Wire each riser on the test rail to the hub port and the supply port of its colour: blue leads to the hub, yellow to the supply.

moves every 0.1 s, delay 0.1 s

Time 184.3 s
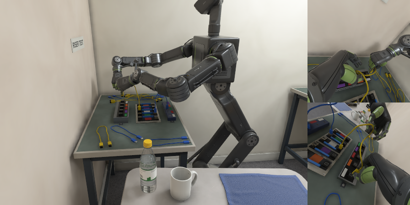C520 R443610592507600504510504401000t520536624i516558626m507545563r490543556l479542551e505562638 L453589560494555583599496510028t515474624i524432625m507432625r490460566l479461560e525564460

hold
R501499500499499500500t498511496i502487495
R501499500498495499500
R501500500496490498500
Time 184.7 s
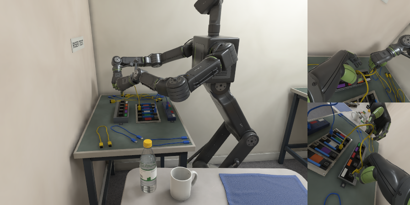C520 R443610592507600503513502401000t518536624i516558626m507545563r490543556l479542551e504562636 L453589560494555583599496510028t515474624i524432625m507432625r490460566l479461560e525564460

R500501499495488498500i502488496
R500501499495489498500
R501500499496491499500
R501500499497493499500
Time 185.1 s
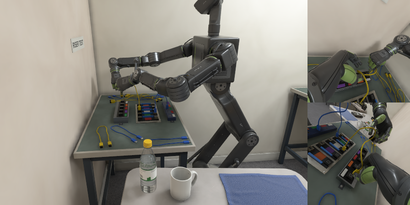C520 R442611592510599497529494404000t518536624i516558626m507545563r490543556l479542551e500558627 L453589560494555583599496510028t515474624i524432625m507432625r490460566l479461560e525564460

R501500500498494499500
R504499499498495499500e490471455
Rt498511496e495480467
hold
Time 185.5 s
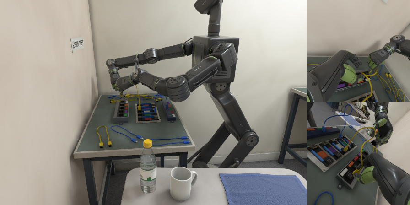C520 R442611592512599495535491407000t517536624i516558626m507545563r490543556l479542551e496549612 L453589560494555583599496510028t515474624i524432625m507432625r490460566l479461560e525564460

R504499502501500500500
hold
hold
hold
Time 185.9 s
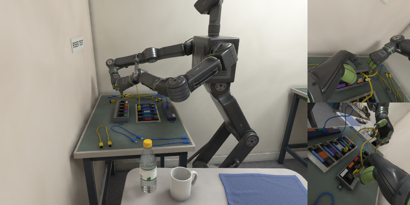C520 R442611592512599495535491407000t516536624i516558626m507545563r490543556l479542551e496549612 L453589560494555583599496510028t515474624i524432625m507432625r490460566l479461560e525564460

hold
hold
hold
R504499500
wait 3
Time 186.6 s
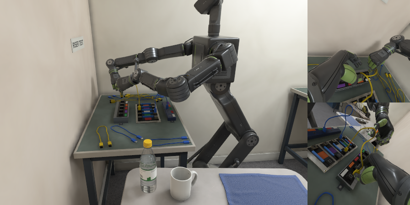C520 R442611592512599496535491407000t516536624i516558626m507545563r490543556l479542551e496549612 L453589560494555583599496510028t515474624i524432625m507432625r490460566l479461560e525564460

R502500500500503500500e504515523
R505500501500506500500e510529546
R508500503499507500500e512529543
R507500503499507500500e509517525
